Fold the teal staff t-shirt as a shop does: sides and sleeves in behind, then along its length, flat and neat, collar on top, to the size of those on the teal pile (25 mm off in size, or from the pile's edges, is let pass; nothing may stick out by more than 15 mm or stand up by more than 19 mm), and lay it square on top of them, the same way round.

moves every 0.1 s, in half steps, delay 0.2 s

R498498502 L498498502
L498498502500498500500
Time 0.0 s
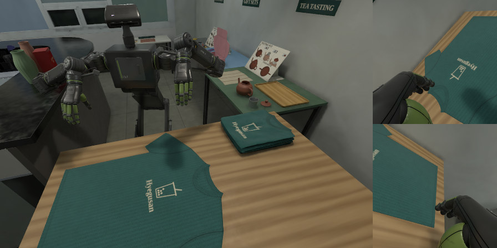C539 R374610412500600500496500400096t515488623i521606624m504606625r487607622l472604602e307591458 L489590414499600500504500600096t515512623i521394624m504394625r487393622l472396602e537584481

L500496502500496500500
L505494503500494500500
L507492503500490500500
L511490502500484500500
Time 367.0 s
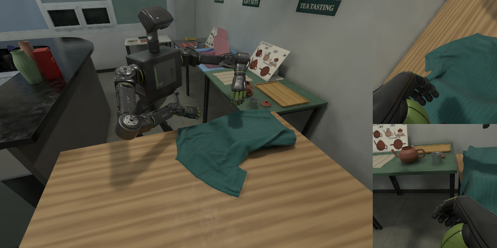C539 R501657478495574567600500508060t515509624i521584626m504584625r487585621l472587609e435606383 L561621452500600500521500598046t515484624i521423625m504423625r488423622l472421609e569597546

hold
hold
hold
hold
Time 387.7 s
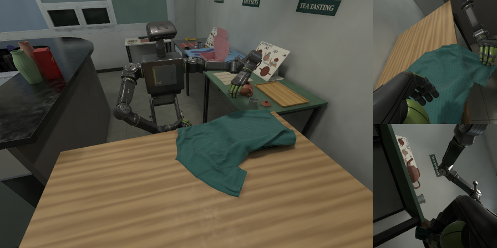C539 R500692489591540491539423550000t515539625i520551626m504550626r488547622l472548609e393640462 L568623474500600500578500563046t515484624i521423625m504423625r488423622l472421609e585610552

R488452524532508510500
R490450522532508510500
R489448520532506510500
R491448516532506510500
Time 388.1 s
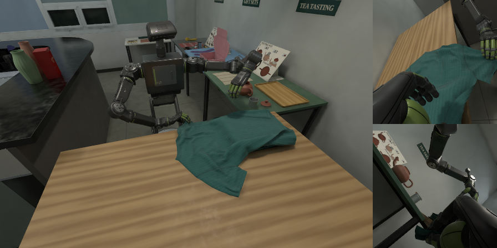C539 R497683494587550497548417528000t515539625i520551626m504550626r488547622l472548609e385637462 L568623474500600500578500563046t515484624i521423625m504423625r488423622l472421609e585610552

R494448509533508512500
R497452507530506511500
R497470505519504505500
R498488502506502501500
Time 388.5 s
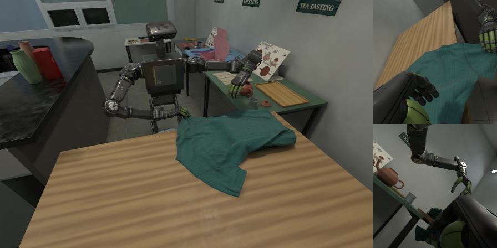C539 R495672498582557506557418505000t515539625i520551626m504550626r488547622l472548609e380634462 L568623474500600500578500563046t515484624i521423625m504423625r488423622l472421609e585610552

R498498500
hold
hold
hold
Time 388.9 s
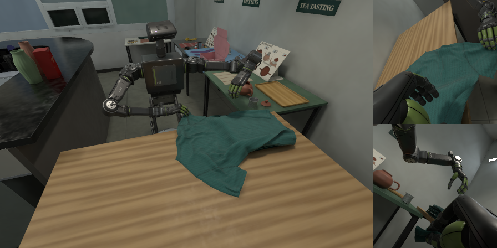C539 R495670498581558509558419499000t515539625i520551626m504550626r488547622l472548609e379634462 L568623474500600500578500563046t515484624i521423625m504423625r488423622l472421609e585610552

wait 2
R500474500507510505500e503486495
R502452498516520509500e508472488
R503442493516524511500e517458481
R502442489517526513500e527450479
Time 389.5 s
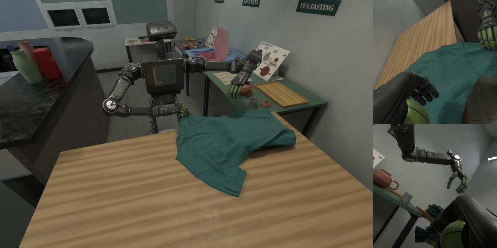C539 R496666498580560507560420493000t515539625i520551626m504550626r488547622l472548609e380631461 L568623474500600500578500563046t515484624i521423625m504423625r488423622l472421609e585609552

R503442485519526513500e531442478
R505442481519524513500e529438481
R504442479516524511500e532436484
R506444479518524511500e537434489
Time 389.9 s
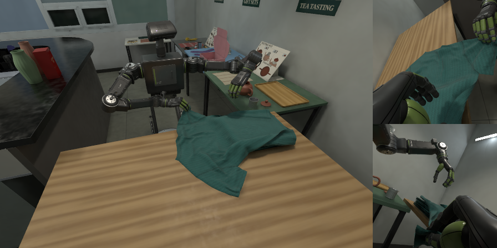C539 R497655494574567501564429471000t515539625i520551626m504550626r488547622l472548609e386619457 L568623474500600500578500563046t515484624i521423625m504423625r488423622l472421609e585610552

R506448477519524513500
R506450475517524513500
R506456475516526509500
R506460475516526507500
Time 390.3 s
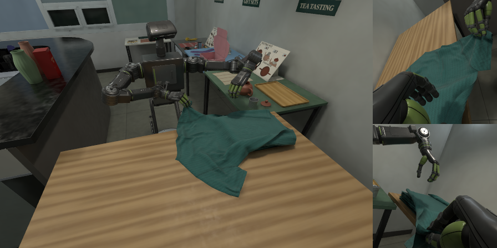C539 R498643489567574497564440451000t515539625i520551626m504550626r488547622l472548609e392604455 L568623474500600500578500563046t515484624i521423625m504423625r488423622l472421609e585609552

R507460472513526506500e529454503
R508460468511526502500e527456505
R510462464511528502500
R509464462511526502500
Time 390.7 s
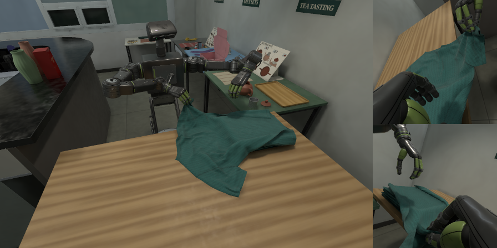C539 R500635482562578493555450433000t515539625i520551626m504550626r488547622l472548609e398595455 L568623474500600500578500563046t515484624i521423625m504423625r488423622l472421609e585609552

R511464459510526500500
R513466457510526500500
R513470457511526502500e523476506
R512474455511526502500e521474506
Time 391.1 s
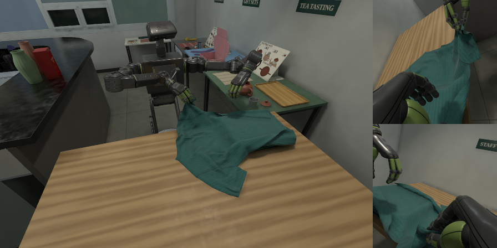C539 R503627473559580487541457420000t515539625i520551626m504550626r488547622l472548609e402590456 L568623474500600500578500563046t515484624i521423625m504423625r488423622l472421609e585609552

R512476455508524501500
R512480455508524501500
R511488457508524501500
R511492459508522501500
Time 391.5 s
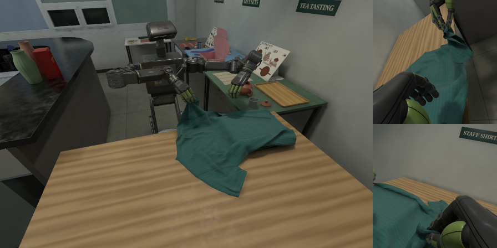C539 R506622463555582482525464410000t515539625i520551626m504550626r488547622l472548609e406586457 L568623474500600500578500563046t515484624i521423625m504423625r488423622l472421609e585610552

R511496461508520499500e525496504
R509498462506520497500
R509498462504520497500
R509500462506518497500
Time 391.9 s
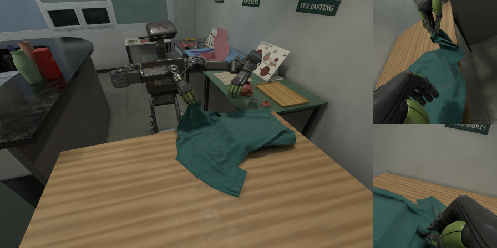C539 R509621453552583479510470405000t515539625i520551626m504550626r488547622l472548609e411586458 L568623474500600500578500563046t515484624i521423625m504423625r488423622l472421609e585609552

R509500462505516495500
R510502464503516495500
R510502466503516495500
R510504466504516497500e523504504
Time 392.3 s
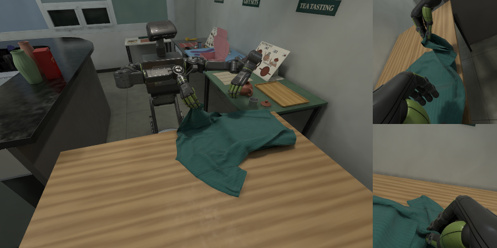C539 R512622444551582475496473404000t515539625i520551626m504550626r488547622l472548609e415588458 L568623474500600500578500563046t515484624i521423625m504423625r488423622l472421609e585609552

R508506466504516497500e521504504
R507506470504514497500e521506504
R503504483504508497500
hold
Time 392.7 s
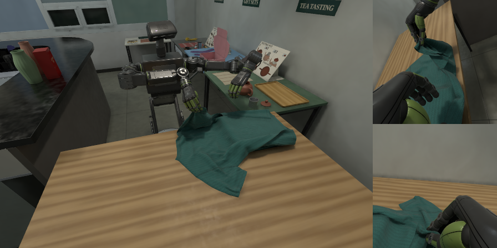C539 R514623436549582472484477404000t515539625i520551626m504550626r488547622l472548609e419589459 L568623474500600500578500563046t515484624i521423625m504423625r488423622l472421609e585610552

hold
hold
hold
hold
hold
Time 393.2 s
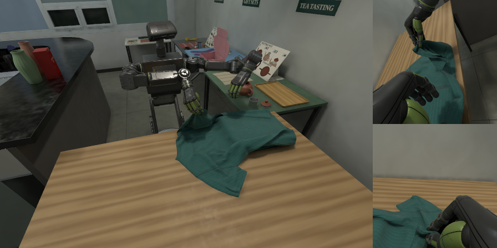C539 R515624435549582471482478404000t515539625i520551626m504550626r488547622l472548609e420590459 L568623474500600500578500563046t515484624i521423625m504423625r488423622l472421609e585610552

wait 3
R500502488502506498500
R504508477504512497500
R505512471504516497500
R507514468506518497500
R507518468505520495500
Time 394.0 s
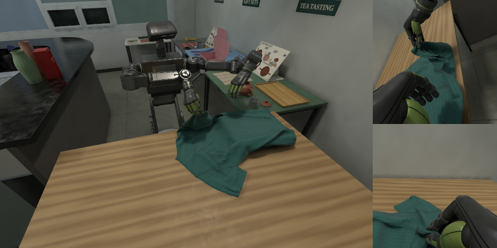C539 R516625431549582470476480405000t515539625i520551626m504550626r488547622l472548609e423591459 L568623474500600500578500563046t515484624i521423625m504423625r488423622l472421609e585610552

R506520466505520495500
R506524466505520495500
R507526468506518497500e530514511
R505528469504516497500
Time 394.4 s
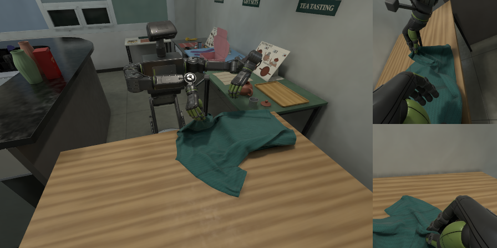C539 R518630423546582467461485409000t515539625i520551626m504550626r488547622l472548609e429596461 L568623474500600500578500563046t515484624i521423625m504423625r488423622l472421609e585610552

R503530469504514497500
R501532471504512497500
R499532474502510498500e519540507
R500532478502510498500
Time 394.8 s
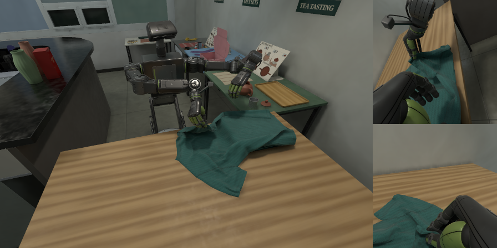C539 R519637416544582464451489414000t515539625i520551626m504550626r488547622l472548609e434600462 L568623474500600500578500563046t515484624i521423625m504423625r488423622l472421609e585609552

R498528480502510498500
R498514490
hold
hold
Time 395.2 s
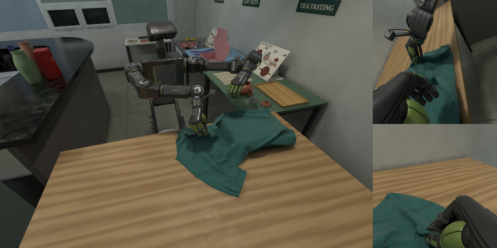C539 R520644411542582463445491417000t515539625i520551626m504550626r488547622l472548609e438606464 L568623474500600500578500563046t515484624i521423625m504423625r488423622l472421609e585609552

hold
hold
hold
R498496500
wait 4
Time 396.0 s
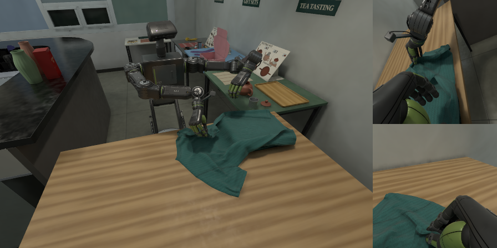C539 R520644411543582462445491417000t515539625i520551626m504550626r488547622l472548609e438606464 L568623474500600500578500563046t515484624i521423625m504423625r488423622l472421609e585609552

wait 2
R495506497506498497500
R494516491509496496500
R491522485512496498500
R492522487514494498500
R490522488515494495500
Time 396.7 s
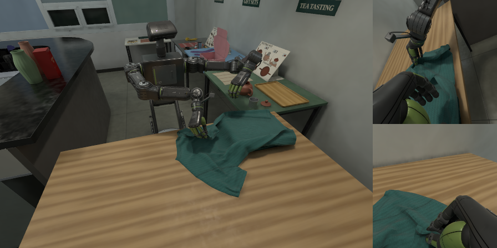C539 R519647409545584468446497416000t515539625i520551626m504550626r488547622l472548609e436608463 L568623474500600500578500563046t515484624i521423625m504423625r488423622l472421609e585609552

R486524488515494495500
R483522487516492497500
R483520487518492497500
R484520489517492495500
